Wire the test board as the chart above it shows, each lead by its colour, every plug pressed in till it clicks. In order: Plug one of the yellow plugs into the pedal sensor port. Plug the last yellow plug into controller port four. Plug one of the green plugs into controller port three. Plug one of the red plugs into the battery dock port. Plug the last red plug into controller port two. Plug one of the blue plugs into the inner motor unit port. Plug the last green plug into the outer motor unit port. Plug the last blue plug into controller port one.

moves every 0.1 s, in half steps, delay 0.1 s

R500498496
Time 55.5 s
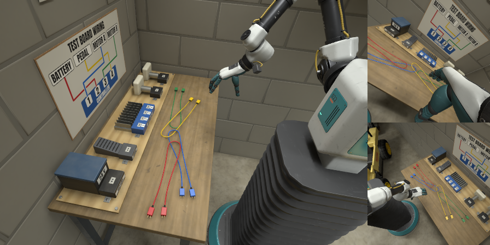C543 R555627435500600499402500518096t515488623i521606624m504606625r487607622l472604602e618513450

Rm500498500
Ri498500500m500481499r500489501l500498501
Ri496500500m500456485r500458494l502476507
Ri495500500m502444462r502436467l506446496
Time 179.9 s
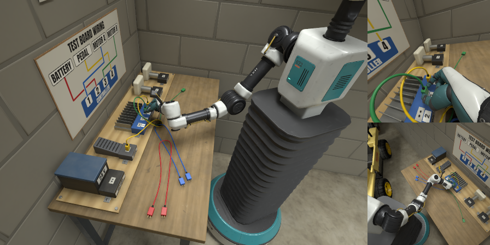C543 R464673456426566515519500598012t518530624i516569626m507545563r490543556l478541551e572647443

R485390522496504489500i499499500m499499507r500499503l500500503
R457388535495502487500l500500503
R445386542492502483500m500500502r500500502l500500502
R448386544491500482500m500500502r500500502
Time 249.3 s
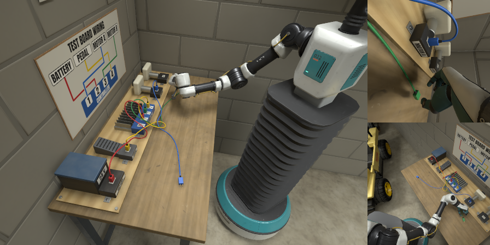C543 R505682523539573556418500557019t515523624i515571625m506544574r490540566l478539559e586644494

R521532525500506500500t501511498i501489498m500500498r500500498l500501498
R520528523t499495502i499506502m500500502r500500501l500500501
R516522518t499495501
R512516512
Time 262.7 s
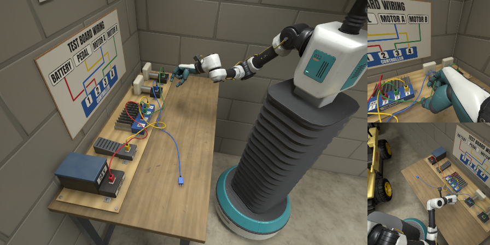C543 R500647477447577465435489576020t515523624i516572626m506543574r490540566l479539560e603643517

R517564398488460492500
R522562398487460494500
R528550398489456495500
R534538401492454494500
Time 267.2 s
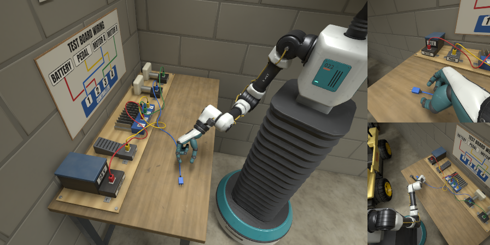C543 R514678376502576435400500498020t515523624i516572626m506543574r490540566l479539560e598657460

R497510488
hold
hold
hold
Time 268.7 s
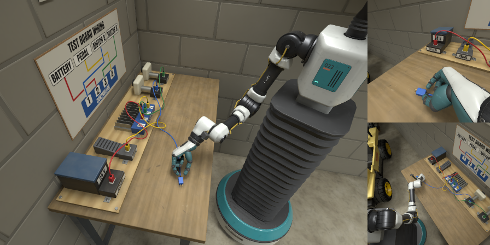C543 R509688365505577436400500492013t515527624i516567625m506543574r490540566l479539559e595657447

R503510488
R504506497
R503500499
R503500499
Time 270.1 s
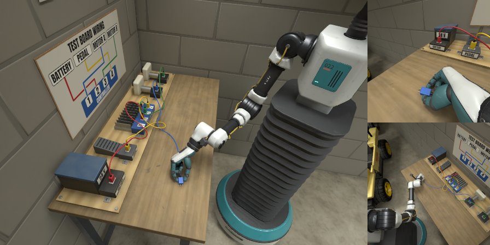C543 R509691363506577436400500492008t515530624i515563626m506543575r490540566l479539559e595657445

Rt501512496i502488496m500500497r500500497l500500497
Rt501515495i502485495l501500497
Rt501514496m500500497r500500497
Rt501514496m500500497r500500497l501501498
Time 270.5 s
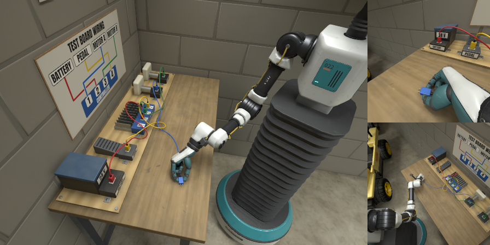C543 R509691363506577436400500492006t515532624i516562625m506544572r490540563l479540557e595657445

Rm500500497l500500498
Rm500500497r500500497l500500498
Rm500500497r500500497l500500498
hold
Rm500500497r500501497l500501498
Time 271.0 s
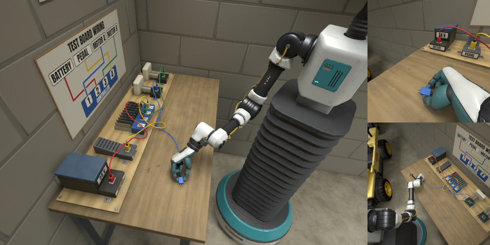C543 R509691363506577436400500492006t515532624i515561625m507544568r491540559l479540554e595657445

R498486504501500503500
R496464509m500500497l500501498
R480446528506494512500r499501499
R461438555514488522500
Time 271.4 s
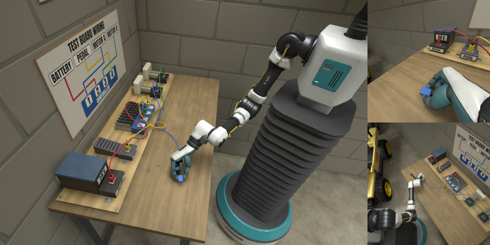C543 R507685365504578437400497491006t515532624i515561625m507544564r490541557l478541551e593656448

R450434569521482530500m500501498r499501499l500501499
R449432566524478533500
R457434553527476533500
R463434540529476532500
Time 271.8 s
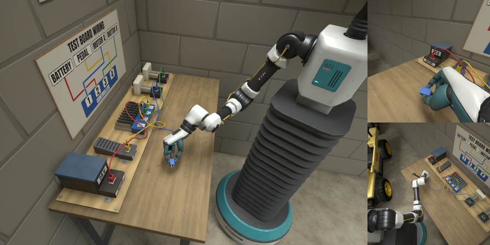C543 R498675377495586448404481477006t515532624i515561625m507545562r490542556l478542551e586653458

R467434528530478530500
R467434522530478530500
R470434517534480527500
R473438511535480525500
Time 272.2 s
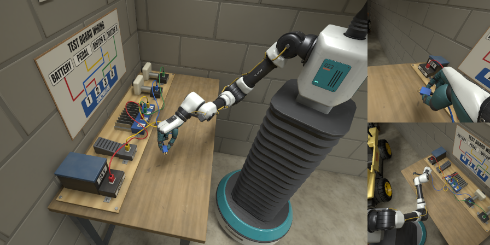C543 R490661384482593468416468455006t515532624i515561625m507545562r490542556l478542551e576647463

R475444510537480524500
R477452511538480522500
R474464518538480522500
R469480528538480522500
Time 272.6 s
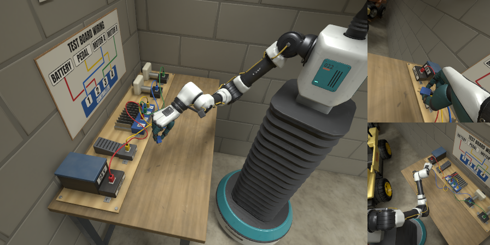C543 R484652388469595489429470437006t515532624i515561625m507545562r490542556l478542551e570644459

R465496541538480522500
R462510557536480522500
R458520575535478523500
R454524589535478525500
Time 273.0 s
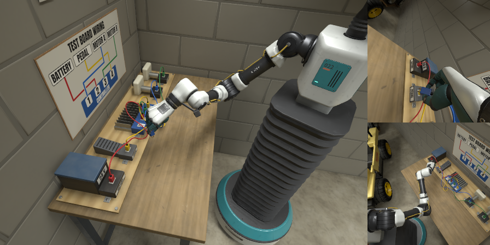C543 R476653397457590505441477422006t515532624i515561625m507545562r490542556l478542551e567642462

R453522595532476526500
R456518598532474526500
R458510598529472527500
R464502591527472526500
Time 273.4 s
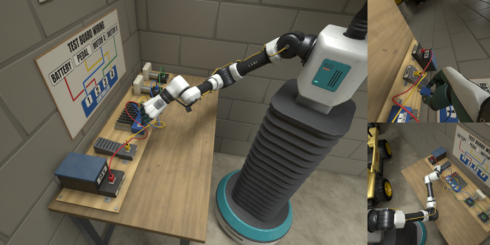C543 R465658419438577516462488408006t515532624i515561625m507545562r490542556l478542551e564631484

R469498578524472525500
R478498560519474520500
R487506538513480515500
R493518519507488508500
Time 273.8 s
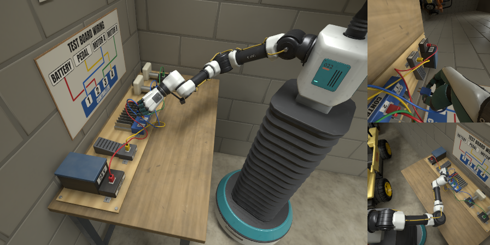C543 R459658432425564514480497402006t515532624i515561625m507545562r490542556l478542551e563620496

R500526504503494504500
R503524499
R503516499
R503508499
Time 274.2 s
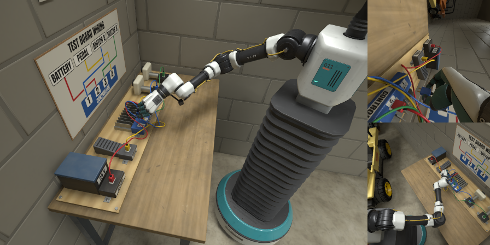C543 R458663433423563512482498402006t515532624i515561625m507545562r490542556l478542551e564623495

R503502499
hold
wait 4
R504496500
hold
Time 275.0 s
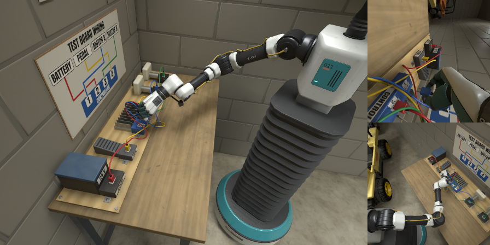C543 R458664433423563512482498402006t515532624i515561625m507545562r490542556l478542551e564624495

hold
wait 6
R505504503502500501500
R510514507504500502500
R509526509504500502500
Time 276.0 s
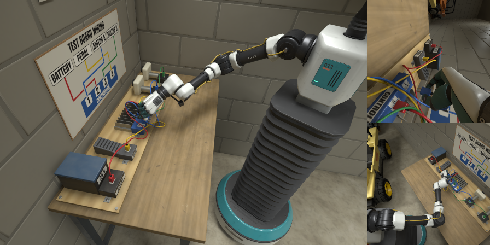C543 R459665433423563513482498402006t515532624i515561625m507545562r490542556l478542551e565624495

R506530505504500502500
R504528502
R503520499
R503514499
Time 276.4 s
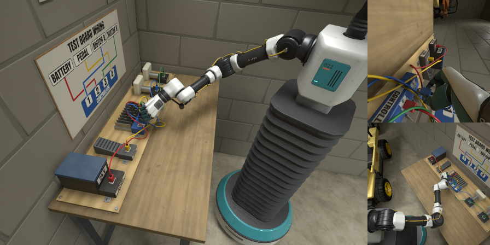C543 R459671434423562514482500402006t515532624i515561625m507545562r490542556l478542551e567628493

R504508497
hold
R503500499
R501498498
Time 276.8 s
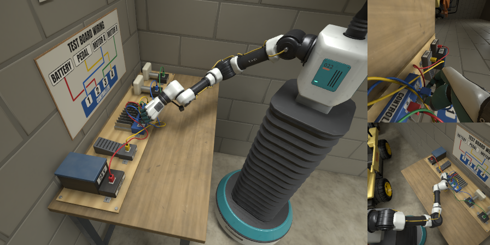C543 R459673434423562514482500402006t515532624i515561625m507545562r490542556l478542551e567629492

R500498496
R497496492
R497496492
R499496493
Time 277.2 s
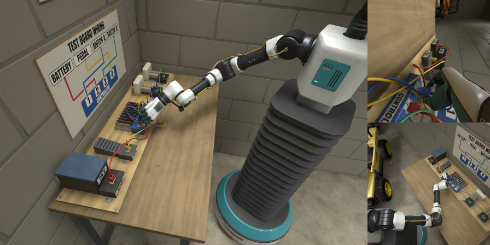C543 R459673434423562514482500402006t515532624i515561625m507545562r490542556l478542551e567630491

R500496496
R502494496
R501490498
R503492499
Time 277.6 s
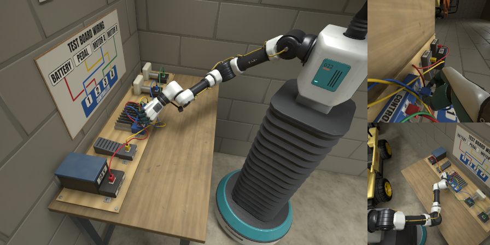C543 R458673433423562514482500402006t515532624i515561625m507545562r490542556l478542551e567630490

hold
hold
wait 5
R503500499499500502500
R502504501496498503500
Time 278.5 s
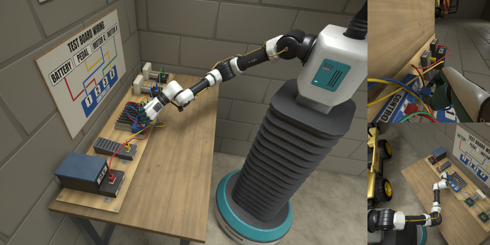C543 R458672433423562514482500402006t515532624i515561625m507545562r490542556l478542551e567630490

R502504501
hold
R503500499
R504502497
